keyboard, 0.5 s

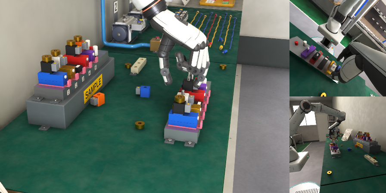R 109 379 943, -1 100 0, 99 1 -17, 34, tips 21 28 177, 22 105 178, 9 62 105, -14 56 92, -30 55 84. Base. Camera 517, 1 41 91, 100 -2 0

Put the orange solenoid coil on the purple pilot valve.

> a103 f19 w52 i7 q27 j4 ring 0 1 1
